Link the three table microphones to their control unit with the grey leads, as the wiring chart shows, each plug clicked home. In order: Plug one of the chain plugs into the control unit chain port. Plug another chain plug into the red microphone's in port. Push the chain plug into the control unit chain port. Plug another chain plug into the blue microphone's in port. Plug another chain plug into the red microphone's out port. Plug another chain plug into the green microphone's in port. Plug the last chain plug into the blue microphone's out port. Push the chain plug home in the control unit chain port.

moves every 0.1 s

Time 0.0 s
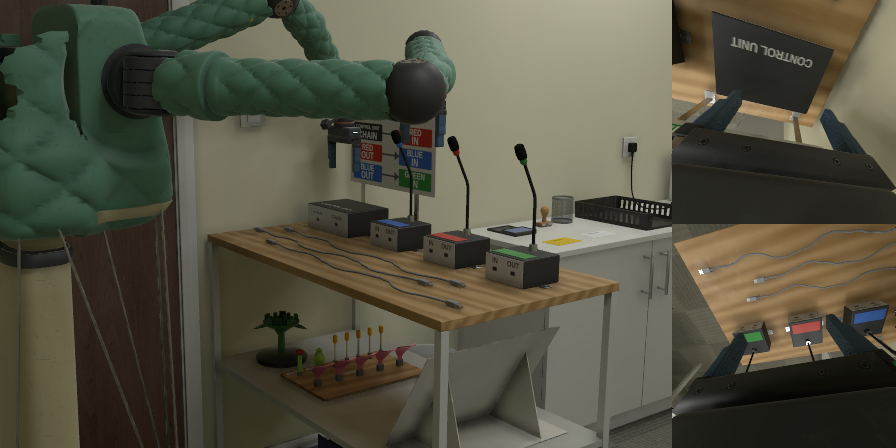C511 R550550768500600500442500581110e530512645 L506585920500600500442500581110e458459824

R498498500 L498499500
B499499501
B497495502
B495489504
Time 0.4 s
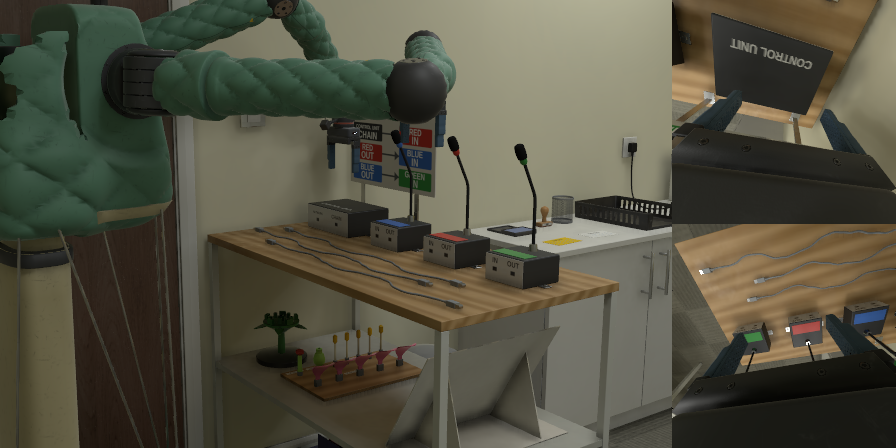C511 R550550768500600500442500581110e530512644 L506585919500600500442500581110e458459823

B492484506
B489479509
B486475510
B484470512
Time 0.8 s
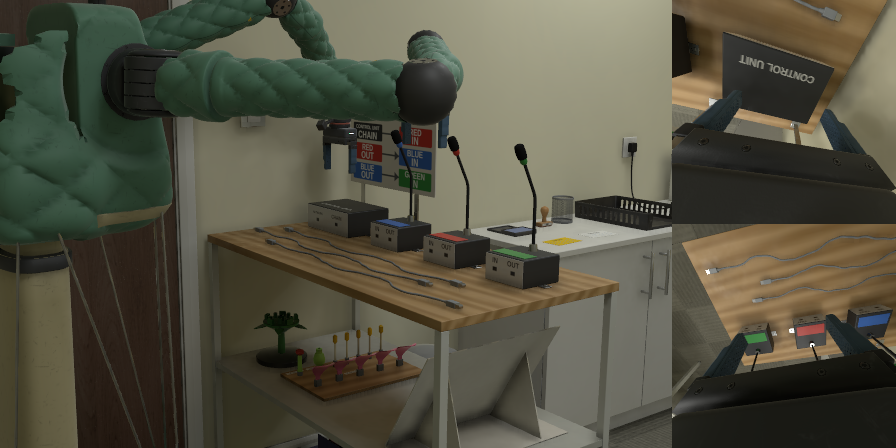C511 R551550761500600500440500580110e534512638 L502585911499600500440500580110e457459815

B482466514
B480463515
B478459517
B477456518
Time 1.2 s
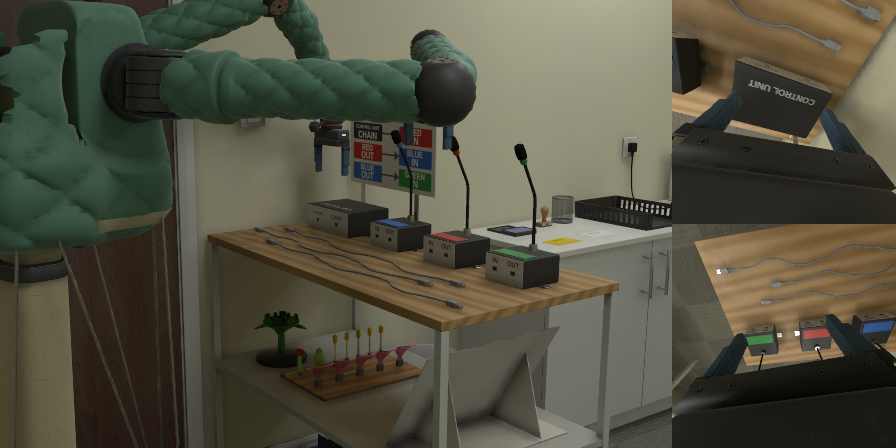C511 R552550752500600500436500576110e541512628 L496585900500600500436500576110e456459802

B476454518
B475452519
B474450520
B474450520
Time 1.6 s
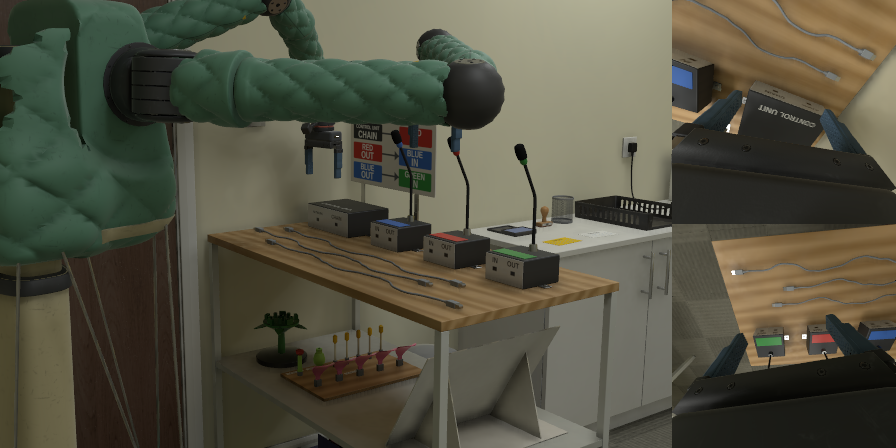C511 R555550740500600500431500573110e551512616 L490585884499600500431500573110e456459785

B474451520
B474451520
B475452519
B476454519
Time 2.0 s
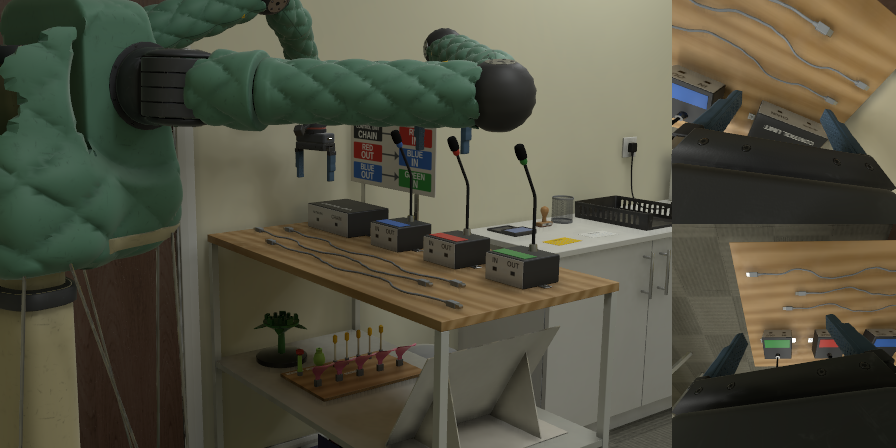C511 R558550729500600500427500568110e561512605 L485585869500600500427500568110e456459768

B477456518
B479459516
B481464514
B483468513
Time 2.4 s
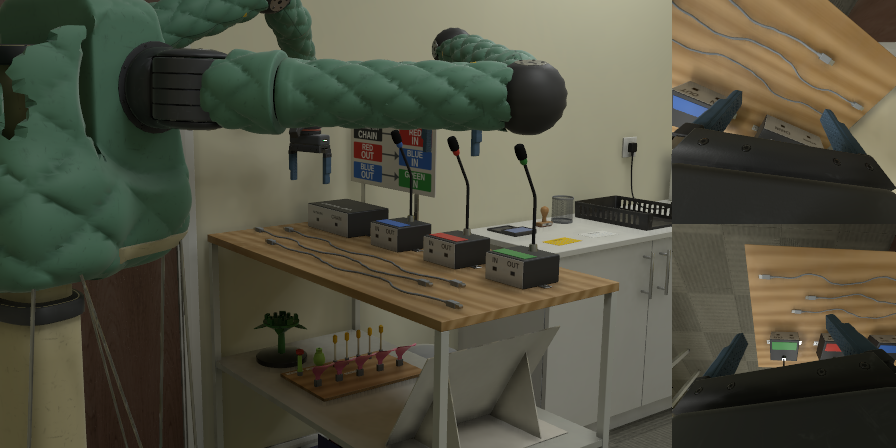C511 R561550720500600500424500565110e571512596 L482585857499600500424500565110e458459753

B485472512
B488476510
B490481508
B492486505
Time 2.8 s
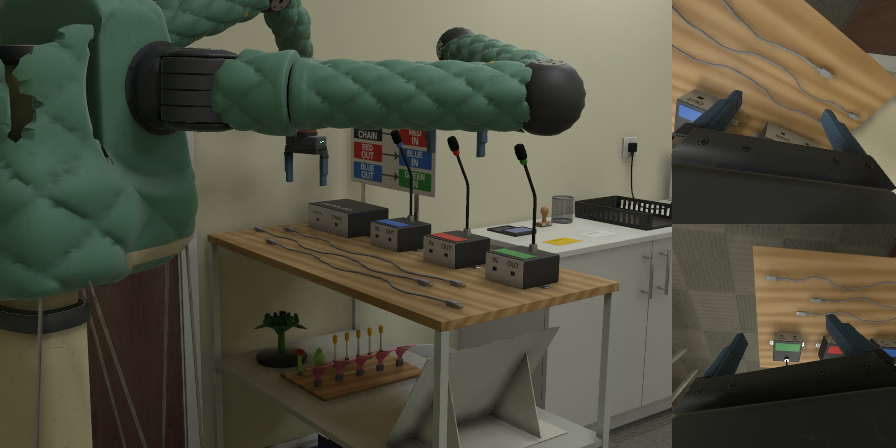C511 R563550714500600500422500563110e576512591 L480585849500600500422500563110e459459745

B495492503
hold
hold
hold
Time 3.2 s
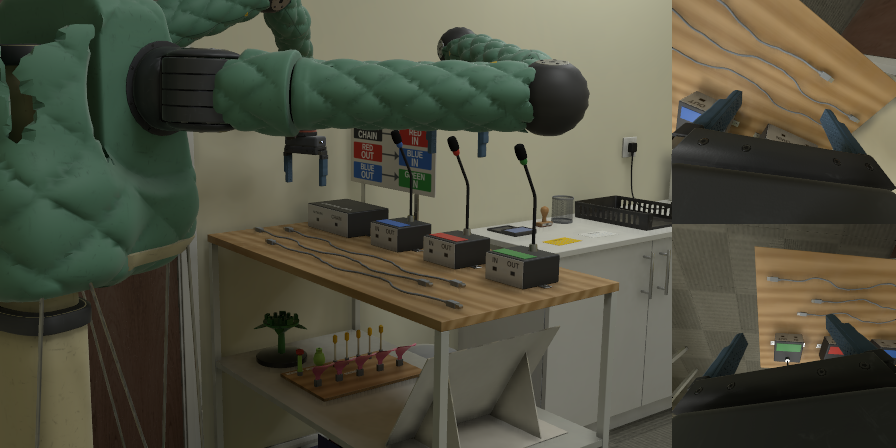C511 R563550714500600500422500563110e577512590 L479585848500600500422500563110e459459743

hold
hold
R499498498500500500494 L499497499500500500494
R498499499501502501500 L498498505500501500500
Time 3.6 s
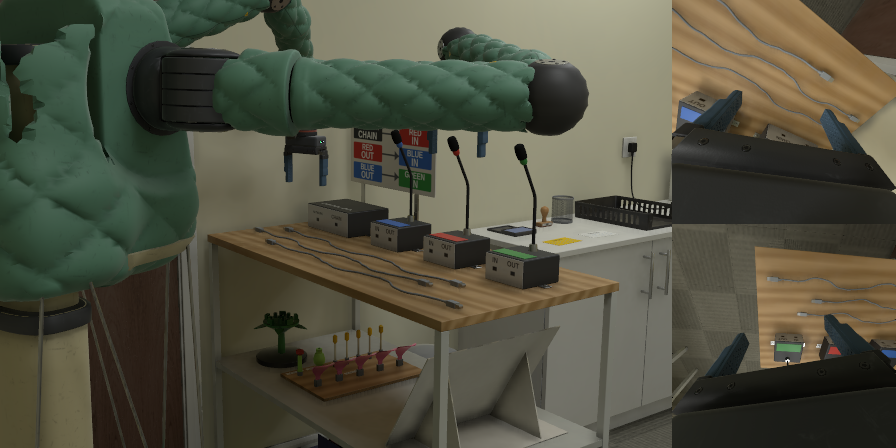C511 R563550713499600500422500563104e577512589 L479585848499600500422500563110e459459742

R497501501502504504492 L499500513501503501488
R496503502503507507500 L501501526502507501500
R495505502505510510494 L503502539504510502494
R494508501506514515500 L506500554507514504500e494539536
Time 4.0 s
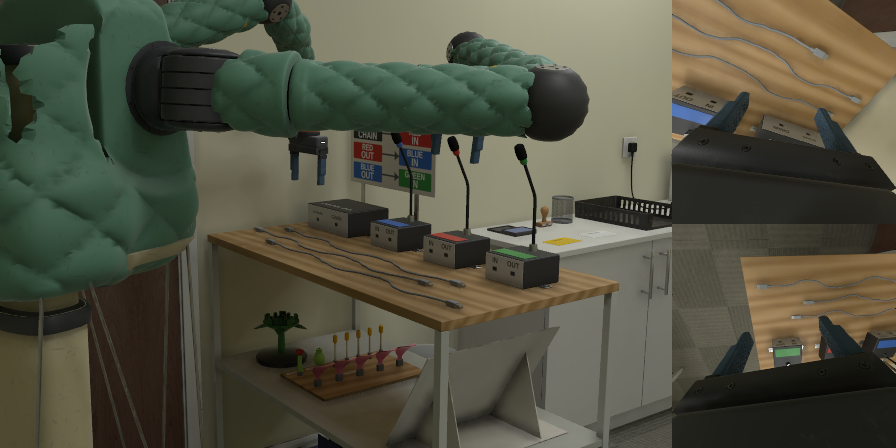C511 R562552714488599507431487572092e577514586 L481586861497600504430495571092e458465749

R494509501507517518495 L509500561510518506495e495548535
R494509502507520519500 L509498569514521509500
R494509502507520519493 L510498569516522511494
R494509503506520520500 L508496571520522514500
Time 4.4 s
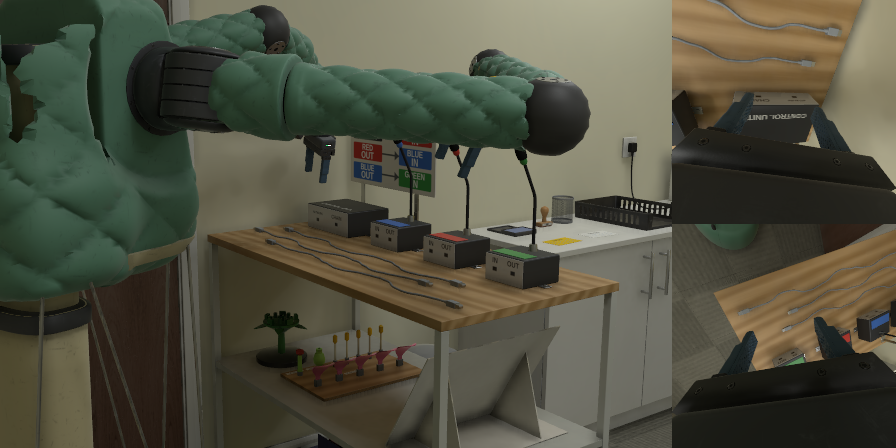C511 R560557715464590523462463585080e575518577 L486585891486596526458470586081e456483762

R494508503505520520494 L505496569523522517494
R494508504505521519500 L502496565526522521500
R495508504504522519495 L500494562530522525494e488573521
R496508504504522519500 L502492553531522526500e488574515
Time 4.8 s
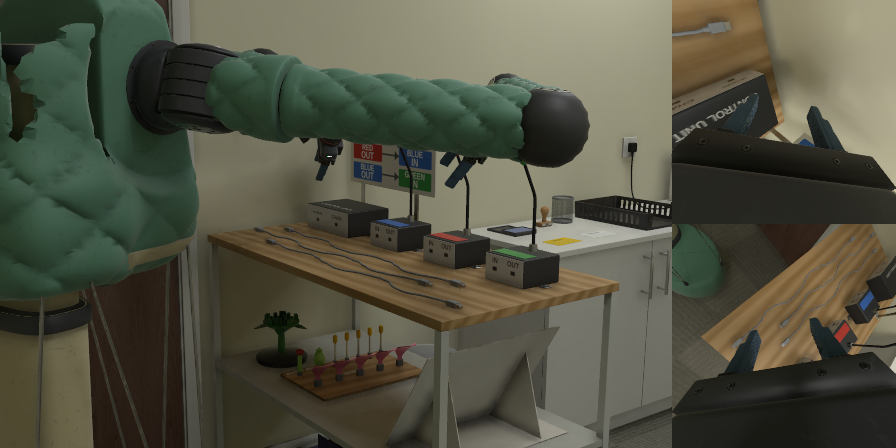C511 R558561717452578540497453588069e572522569 L487584916474576560494437577069e454507769

R496507505504522519494 L503488545531522527494e486573512
R496508505503522519500 L507487535530523528500e485571509
R497507505503522519494 L511484528529523528494e480565510
R497508504502521518500 L514484520526524529500
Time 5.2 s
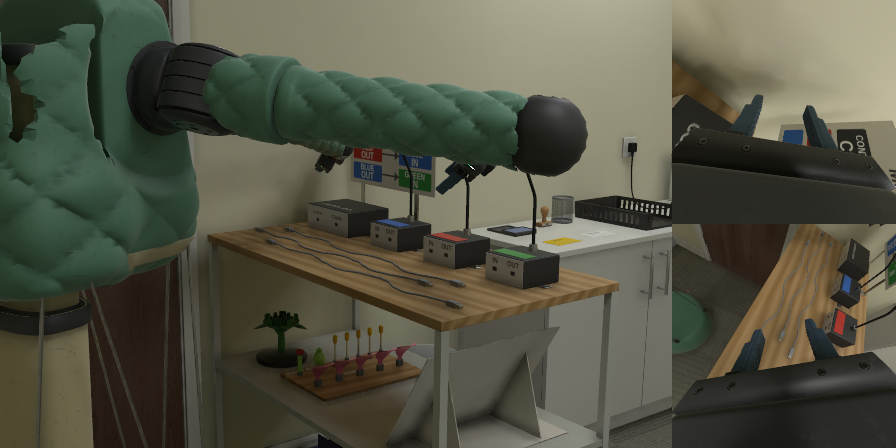C511 R558566719449559562544455578057e569524560 L491578934480527594550420533057e452531769

R498508504502522518494 L516484515524524532494
R499509505501522518500 L516483510522522534500
R500510504501522518494 L513485506520520535494
R501510504500522518500e498502495 L510485504519518537500
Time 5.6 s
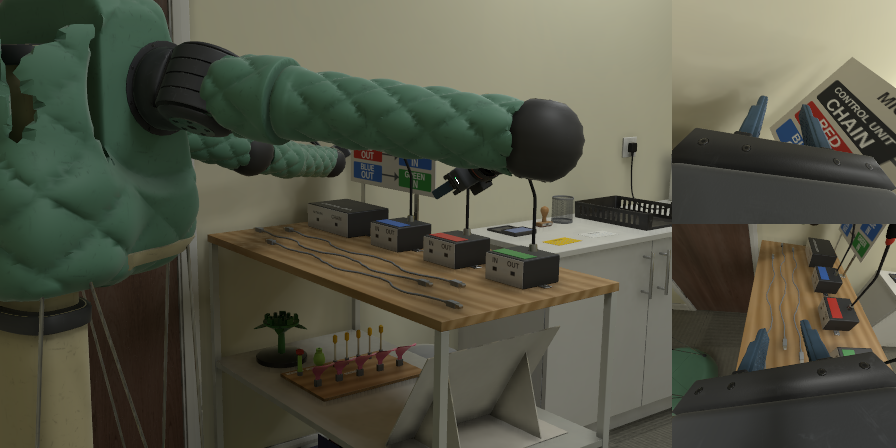C511 R558570721458545579577472557045e567525554 L499572939507493600588454491045e446552769

R502511503500522518497 L507486502519516538497
R502510504500521518500 L505487500520513538500
R502511504500521519500 L505489498520510539500
R502511503500521519500 L505490495521509540500e462518524
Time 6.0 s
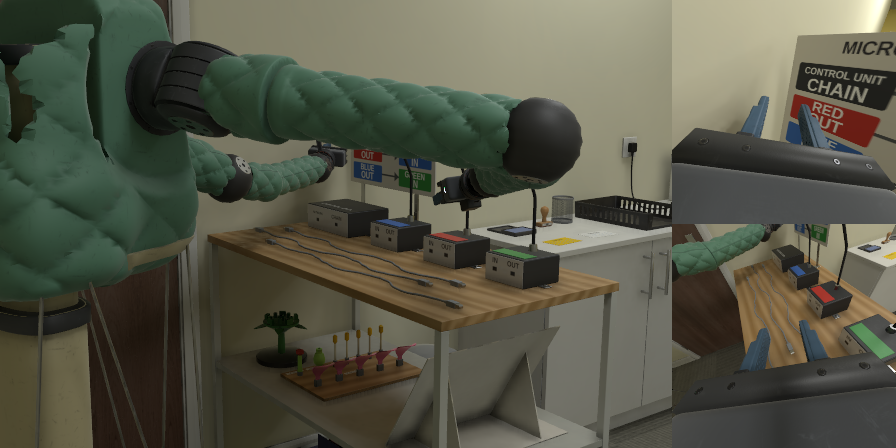C511 R560576723474535590596497529042e565525551 L503567939532478592594515471042e433569773

R502510503500520520500 L506490492523509539500e462513524
R501510502500519521500 L507493489524508538500e461510525
R499511502500518522500 L508494487525508538500e460507526
R498512502499517522500 L508496484526508536500e462502525
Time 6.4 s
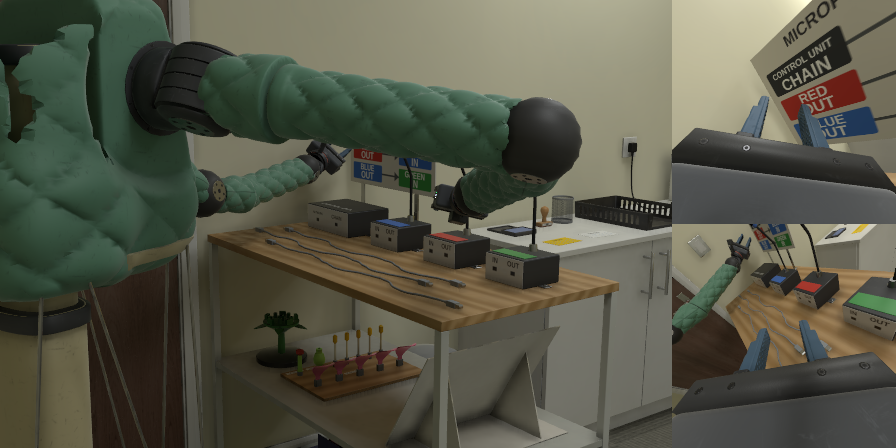C511 R561581724489530595596529502042e565525551 L508566934556473578566571477042e416579779

R499514501497516524500 L508497482528509536500e462497525
R499514500496515524500 L507498479528511535500e463494525
R498516498495515523500 L505500478528512535500
R499515498494515522500 L503500477529513533500
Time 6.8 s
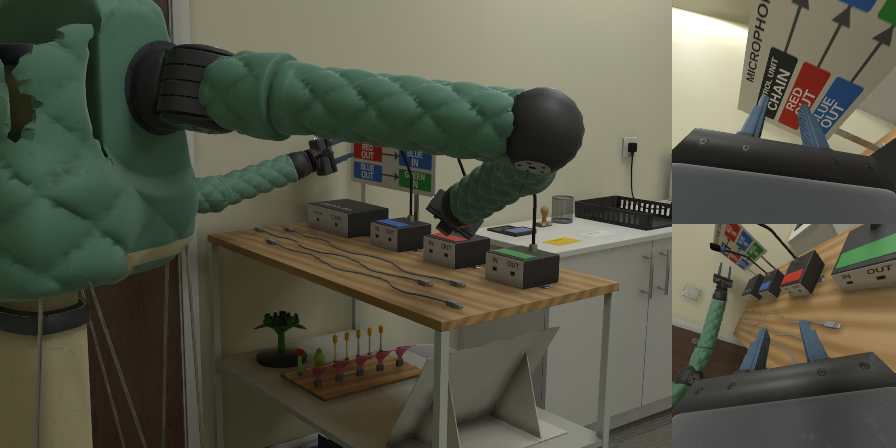C511 R561589724500534594577560478042e567522554 L512567925579480558519598507042e396582789

R501515498493515521500 L500501475529515533500
R502514499493516520500 L498505474528516533500
R503513499492516518500 L494508474527517533500e473475523
R503512498490517516500 L491512472526519533500
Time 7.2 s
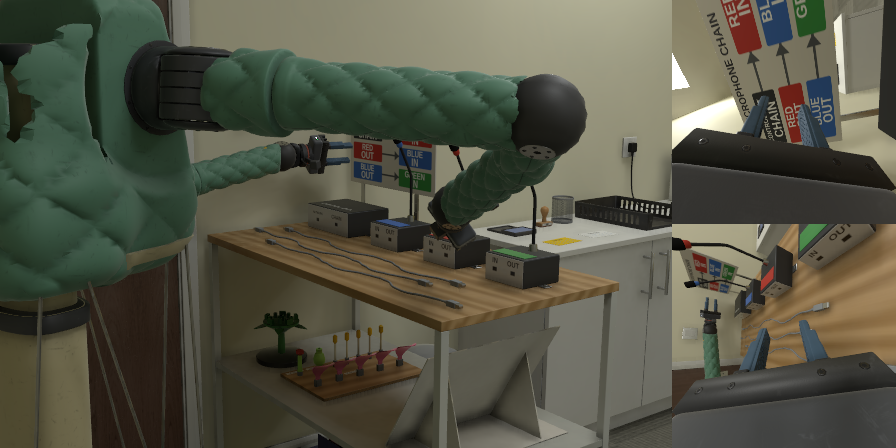C511 R562595723511546588549575455042e569518559 L511572914594504534479586547042e377576799

R504511497489519515500 L488514470525521535500
R503511496488520514500 L485517470522521535500
R502511494486521512500 L483520469521521536500
R501512491484521511500 L480523467519522537500
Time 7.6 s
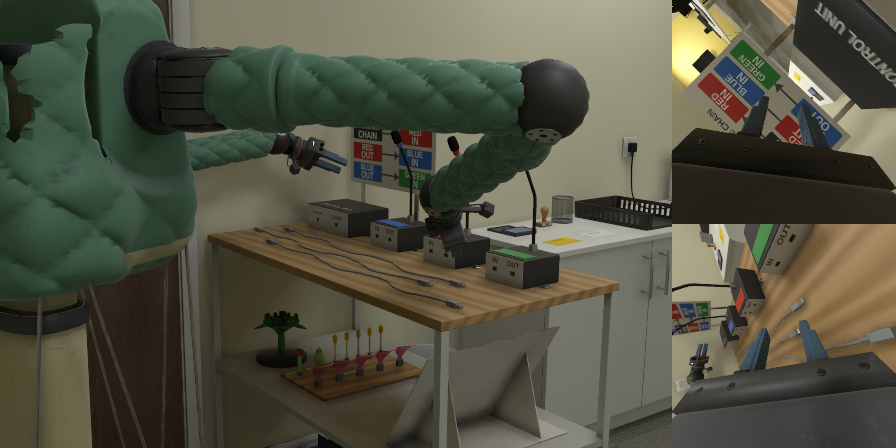C511 R564601721524564573517571432042e572513567 L505582902588545514463548579042e363563808

R500513489483521510500e510486536 L478523466518522538500e504478509
R498513488482520509500 L475522467517521538500e503469511
R497511488482520507500 L474521469516520538500
R498510488482521506500 L469516473517520538500
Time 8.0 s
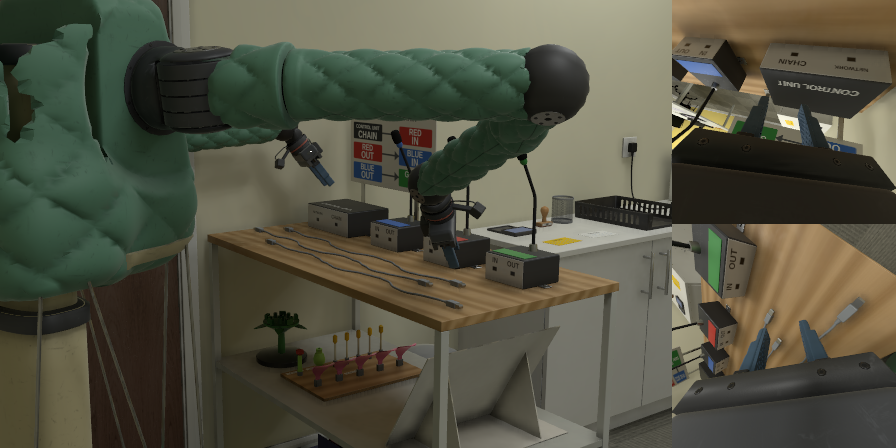C511 R564607716533583545484551416042e575508578 L494593889555583509475507596042e357550813

R497509487481522505500 L468516471517521539500
R498507487481522504500 L466514474516521537500
R498506488482522502500e505492552 L465513474516522537500
R498505489482522500500e504492553 L464515474515524537500
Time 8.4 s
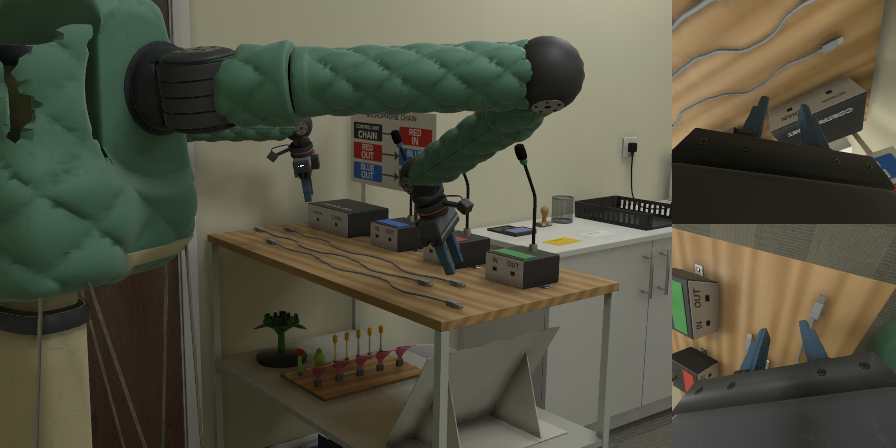C511 R563611710537593509454527415042e578504595 L479601878509597522511477597042e357540816

R498504489482522499500 L465515474513525536500
R498502489481522497500 L465515472510527535500
R498502489482521496500 L466515472508528533500
R497501490484519496500 L470513475505526528500
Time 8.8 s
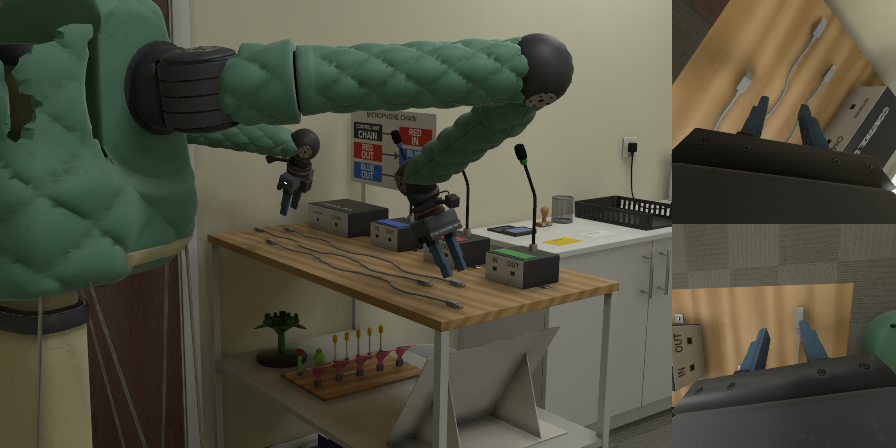C511 R563613705537589473430508429042e578503612 L465608868475588540558481579042e356534817

R497501490485516496500 L473512476503524524500
R497500492487513496500e497502536 L478508480501521519500
R498500494491509496500 L484505485500516514500
R498499496493506497500 L489504489500511509500
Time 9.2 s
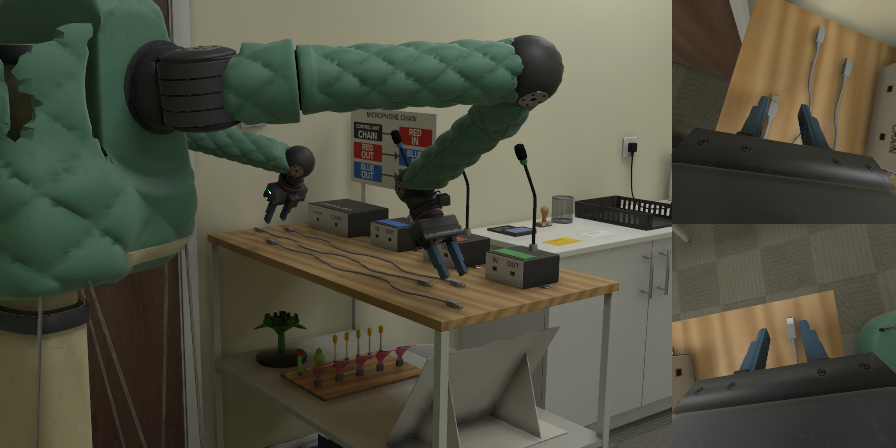C511 R562613702535581454419501441042e577503624 L457612861467580549579496561042e354532817

R499500497496504499500 L493502493500506505500
L496500497
R499499499 L499499498499501501500
hold
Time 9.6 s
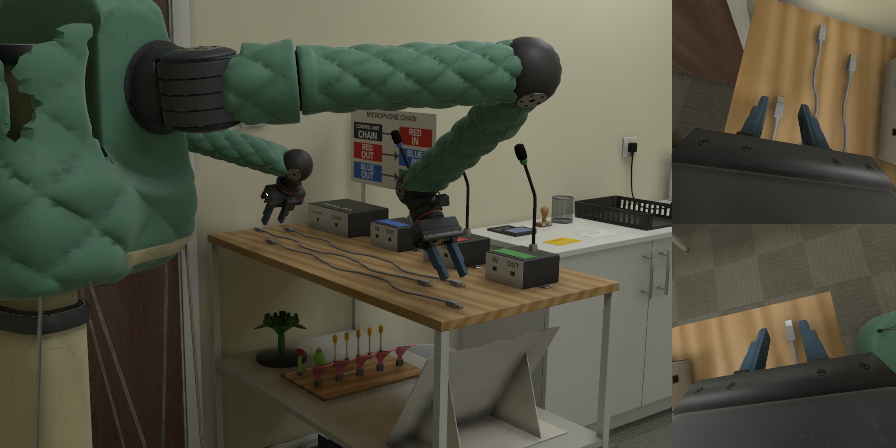C511 R562613702534579449417500444042e577504626 L455613860466579551583500556042e353531818

L499498499
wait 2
R498498499 L499498499
L499497498
hold
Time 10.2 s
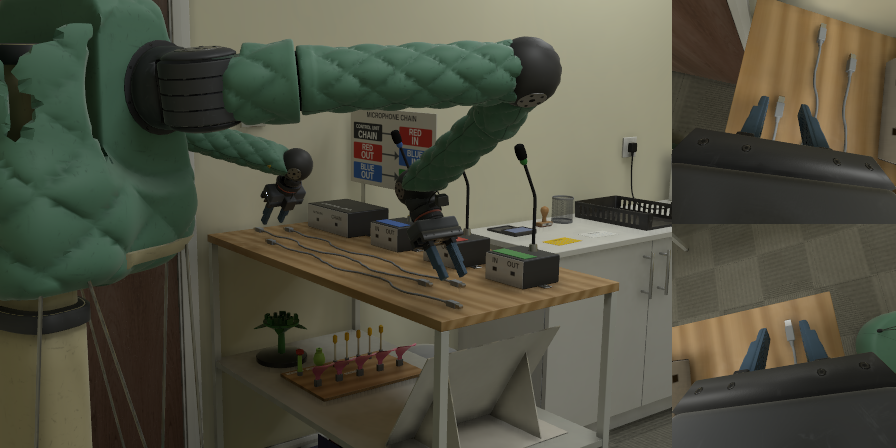C511 R562613702534579450417500444042e577504626 L455613859466579550583500556042e353531818

R499498499
hold
R499498499
R499501498500500500483 L498501500501500500483
R499506497 L498506500
R499513497499501499500 L498514500e510509498
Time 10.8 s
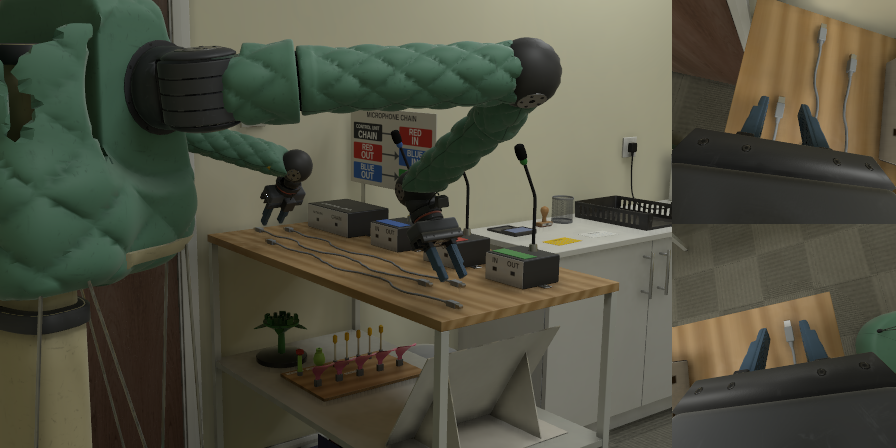C511 R562614701534579450417500444041e577504626 L455614859466579551583500556042e353532817

R499521497499502499500 L498522500e514511498
R499524497 L498525501500499500500
R499521498 L498521500
R499514499 L499514499
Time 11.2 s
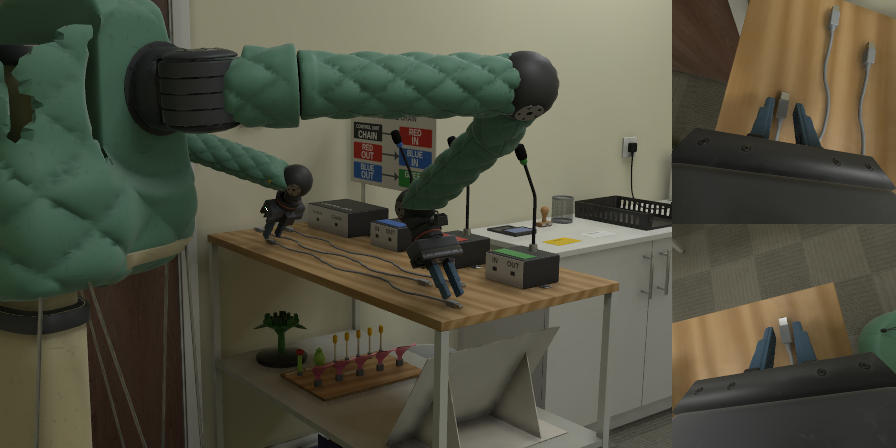C511 R562623700534578448416500445025e577510629 L454623860465579551582500557028e355536817

R499508498 L499508499
R499504498500500500475 L498504499500500500475
hold
L499500500
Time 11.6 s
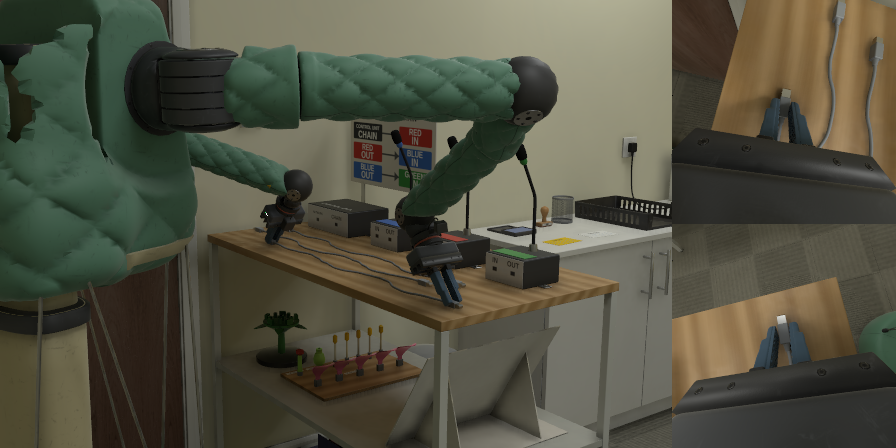C511 R562627700534578448416500445014e577512630 L454627860465579551582500557014e355537817

hold
R499495501e499498509 L500497500
R499489502 L500491500
R497481510500496500500 L502483502500504499500
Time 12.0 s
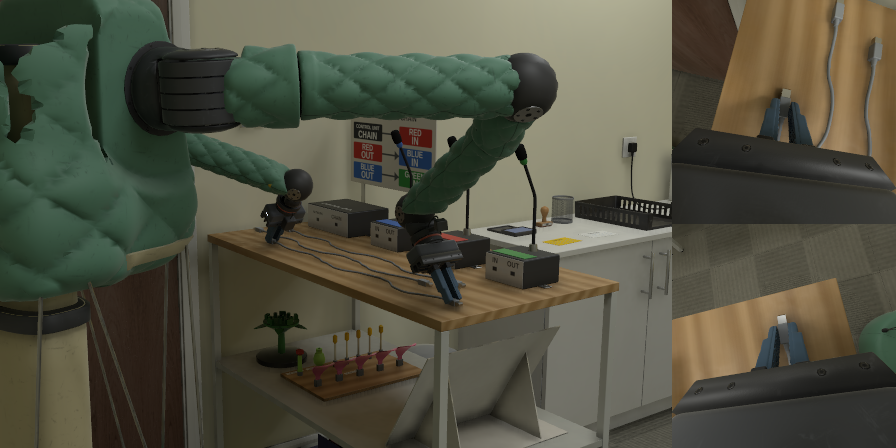C511 R562626700534578448416500445014e577510630 L454626860465579551582500557014e355537817

R495475520500489500500 L505475505500511499500
R494473532500480499500 L508473508500518500500
R493477541500473499500e492485534 L512478510500524500500
R493482548500470500500e490486538 L515483512500528500500
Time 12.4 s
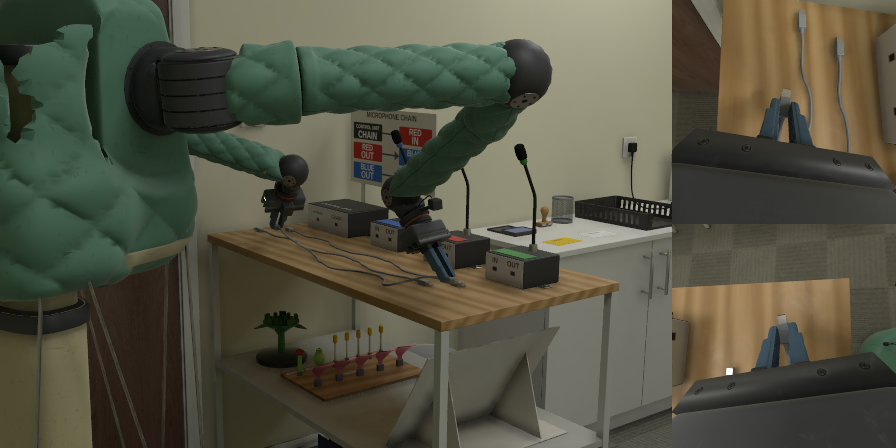C511 R560616714547578459435500424014e575503638 L458616863479579558594500534014e350530818

R492486553500471500500e489490539 L518486513500529499500
R491490556500471500500e490503535 L520489514500530499500
R490492558501471500500e492512528 L521491514500530499500
R491495556501472500500 L522493513500529499500
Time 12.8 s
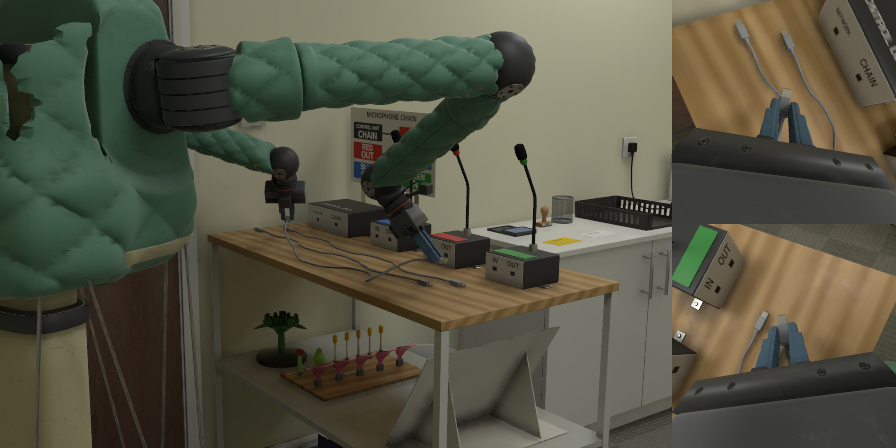C511 R556611738559578482472499404014e572501650 L467612870505579561600500491014e345525818

R491497559501472500500 L524494513501530499500e504497501
R491499559501472500500 L523498514501529500500
R491501559501472500500 L523500515500529500500
R493503556501472500500e488502527 L523502513499529499500
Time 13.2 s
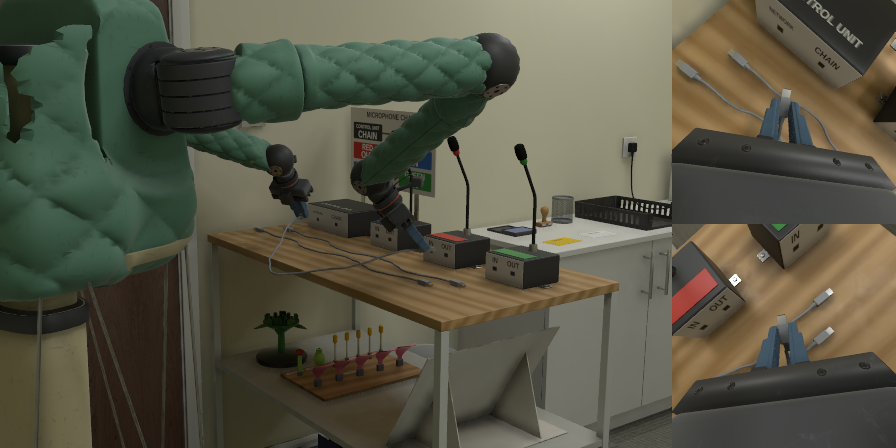C511 R553611764562578508514499401014e567501663 L477612876531579553586501450014e344523819

R494506553501471500500e489504524 L522504511500528499500
R495508549501473501500e490510522 L521507510500526499500
R497510545501478501500e490513521 L521510510500522500500
R502512536501485501500e489515522 L520512511500515500500
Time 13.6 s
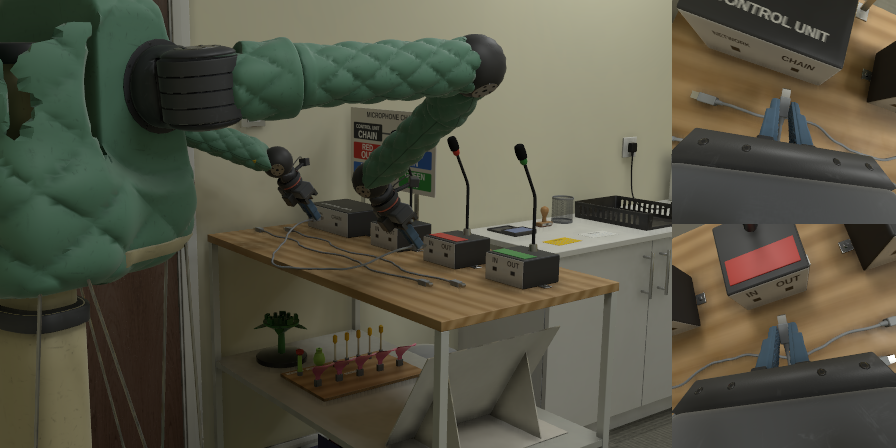C511 R551614784555579528547499412014e563502671 L485614881547579539564500423014e349523819

R504513527501492500500 L517512510500507499500
R506511518 L512509507500502499500
R505508509 L507507503
R504503502 L503503500
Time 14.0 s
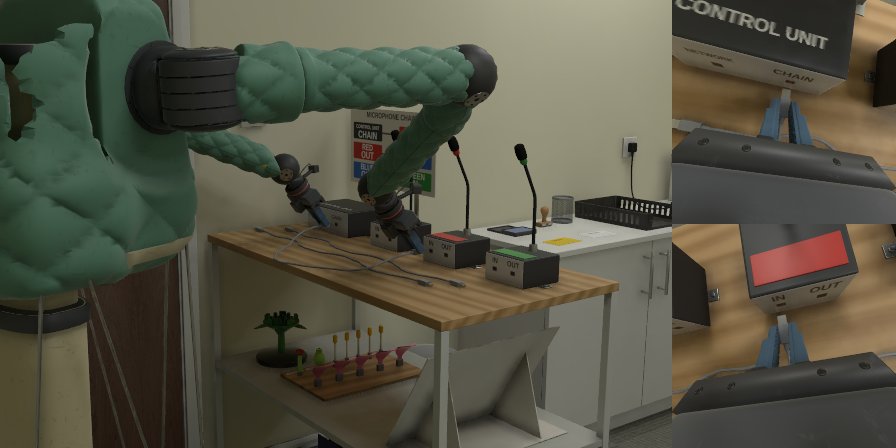C511 R553620796552578534556499417014e560506677 L493621886552579534556499417014e356527818

hold
R500499498
hold
hold
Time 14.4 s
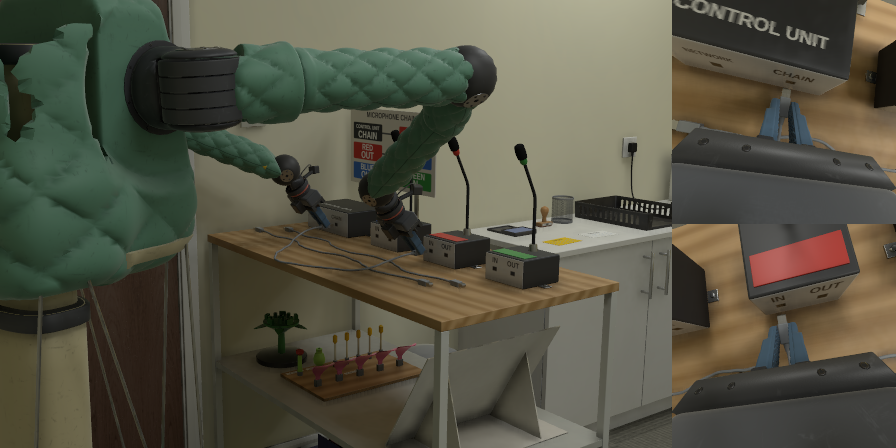C511 R553621796552578535556500417014e560506677 L493621886552579534556499417014e356527818

hold
hold
R502498498
L500497498
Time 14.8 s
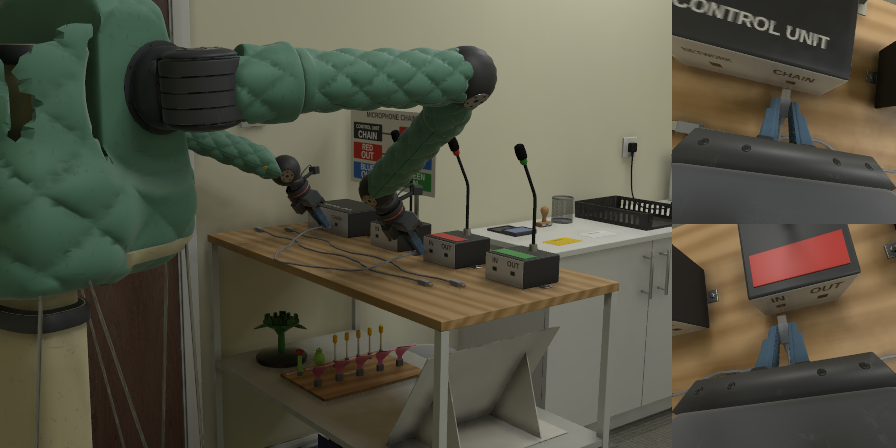C511 R553621796552578535556500417014e560506677 L493621886552579534556499417014e356527818

hold
R500499498
hold
R501499499
R504498501 L503498499
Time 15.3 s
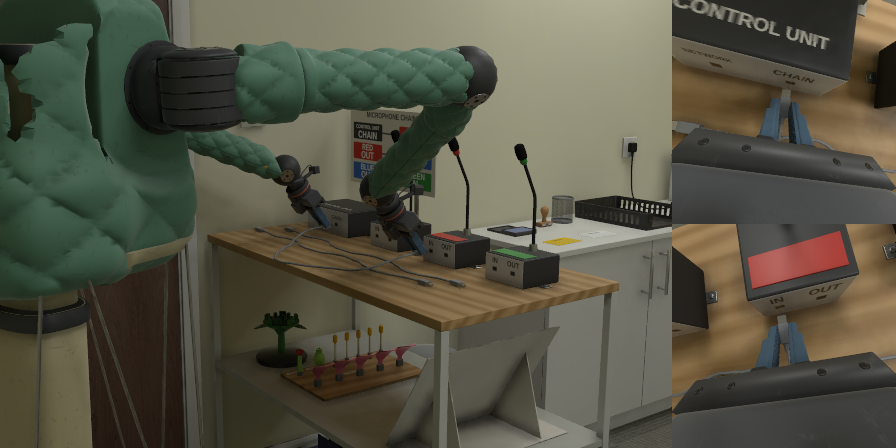C511 R554621796552578535556500417014e560507677 L493621886552579534556499417014e357527818

R506498502 L505498500500501500500
R506499502 L506498501
R505499502 L505497501
R505498502 L505497501
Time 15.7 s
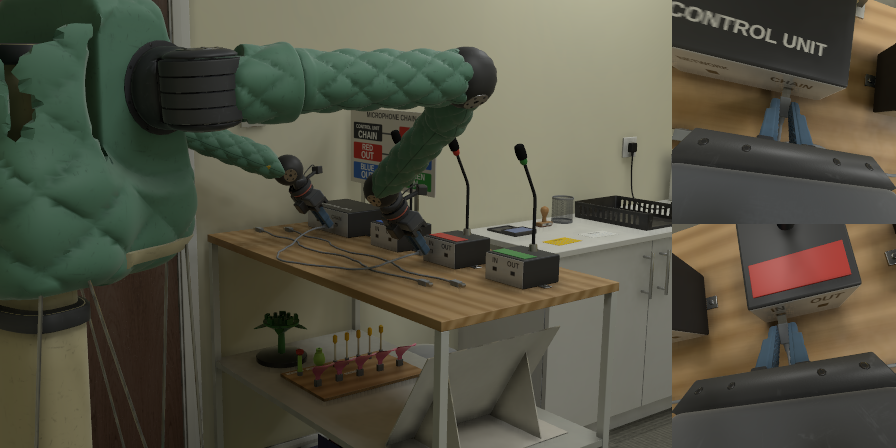C511 R556621798552578535556500417014e560507677 L495621887552579533555499417014e359528818

R506498502 L506497502501500500500
R508498504 L509497505
R510498505 L512497507
R511498507 L515498509
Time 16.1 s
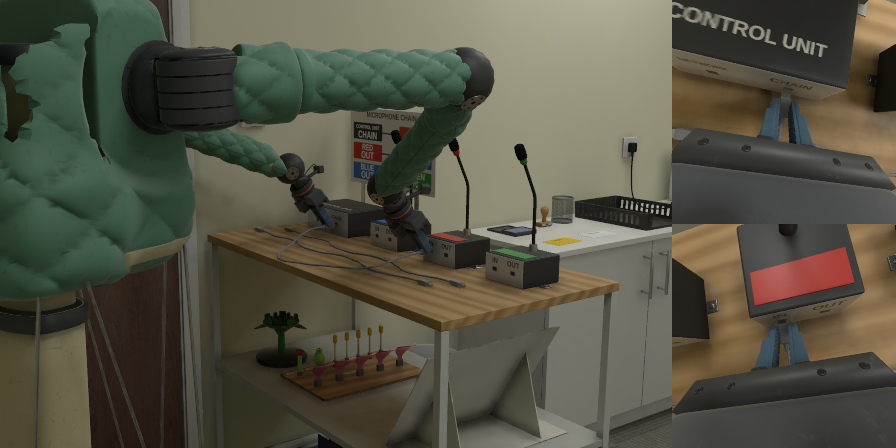C511 R558621799551579534556500417014e559508678 L495621887550580532555499417014e361529817

R512498507 L517498511
L516499510
L510500505
R503499501 L504500501
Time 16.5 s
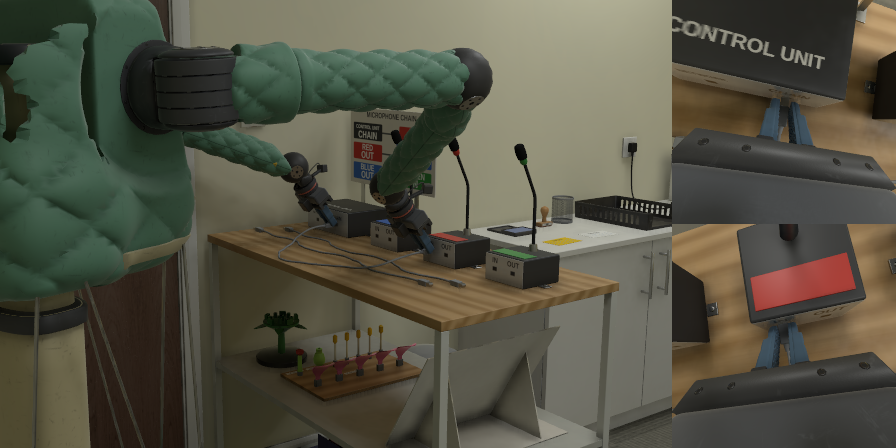C511 R559621800550580533556499417014e559508678 L497621889550580533556499417014e365530817

R499498498 L500500498
R499498497 L499500497
R499498497
hold
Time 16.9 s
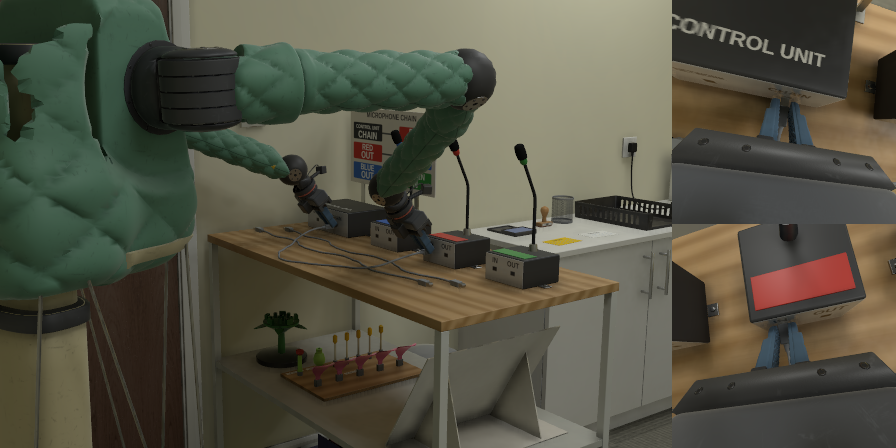C511 R559621800551578535556500417014e560508677 L498621889552579534555499417014e362529817

hold
R501498498 L498497497500499500500e512503498
R502498498 L495498495500498500500e510503499
L491501494500496500500
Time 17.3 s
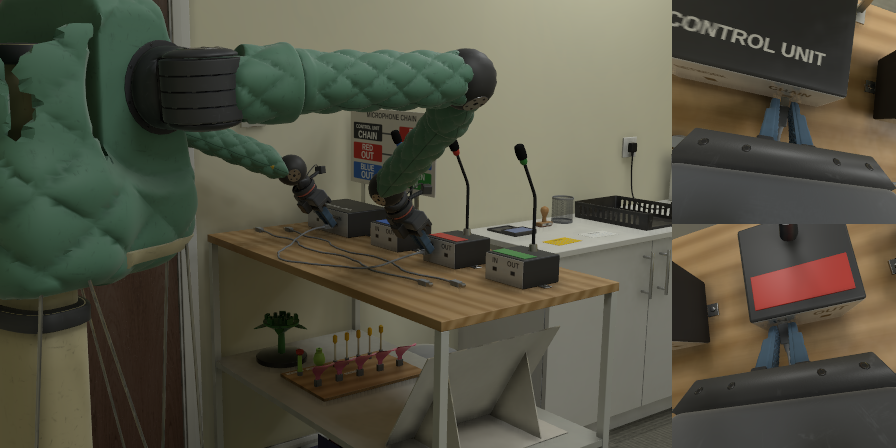C511 R559621800551578535556500417014e560508677 L497621888551578534556499417014e362527818

L487506493500493500500
L488509495501491500500
L493510497500492501500
L497508498500495501500
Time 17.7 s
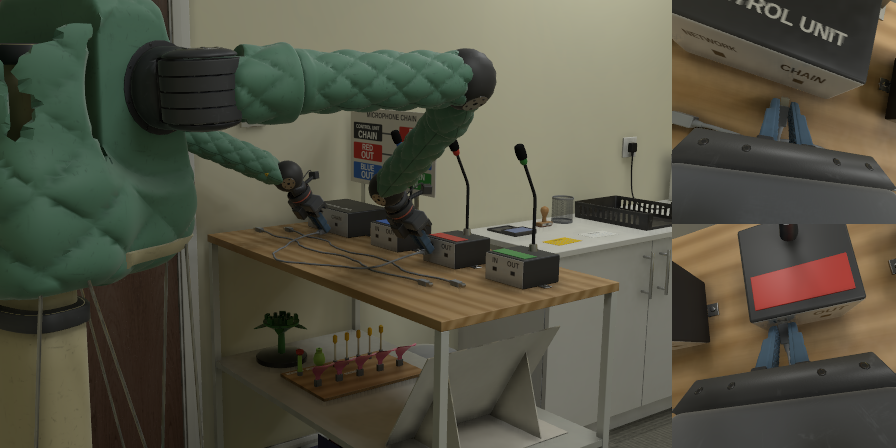C511 R559621800551579535556500417014e560508677 L492626887547579540565499424014e359528818

L499504498500498500510
L499500498500499500507
L499499498
hold
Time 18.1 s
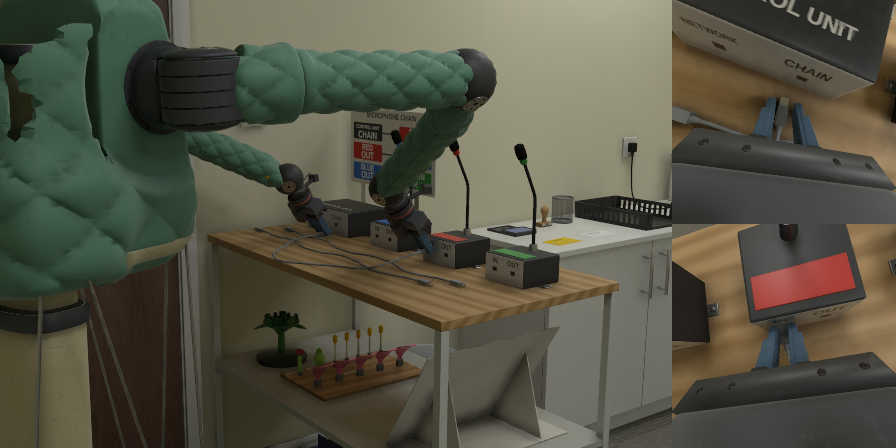C511 R559621800551579535556500417014e560508677 L492627887546579541567499426024e360529817

hold
L498498496
L496498494
L495498494
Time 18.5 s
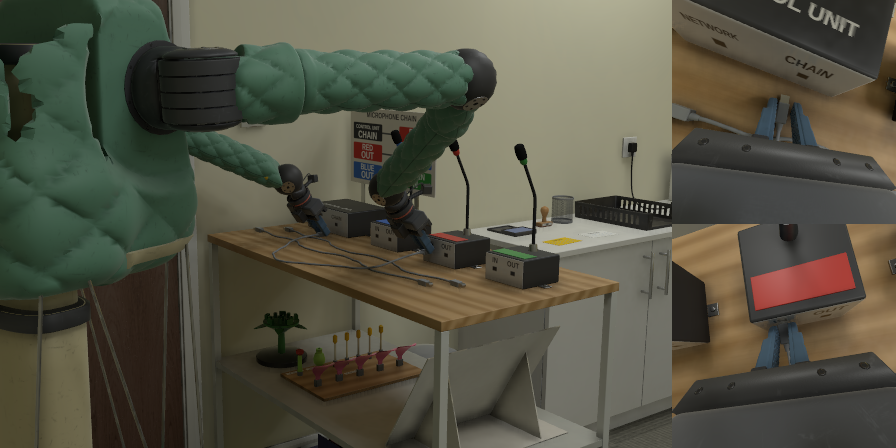C511 R559621800551579535556500417014e560508677 L491627886546579541567499426021e359529818

L495497494
L497498495
L499498497
hold
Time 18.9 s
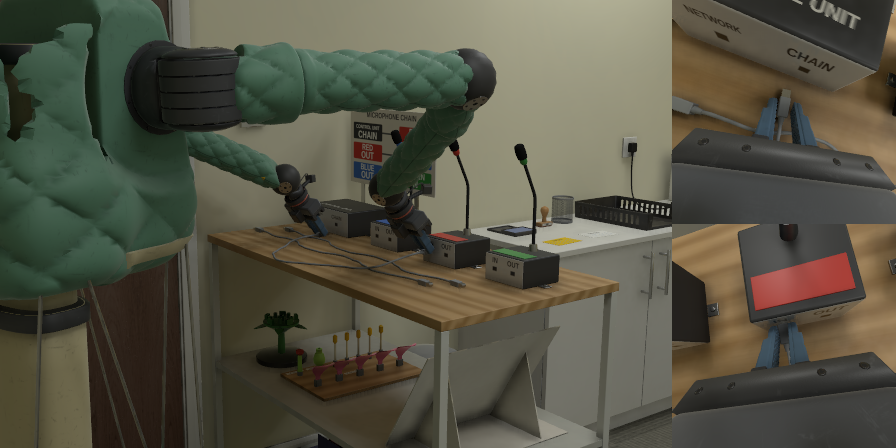C511 R559621800551579535556500417014e560508677 L490627885546579541567499426021e357529818

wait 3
L500498497
hold
L500498497
hold
hold
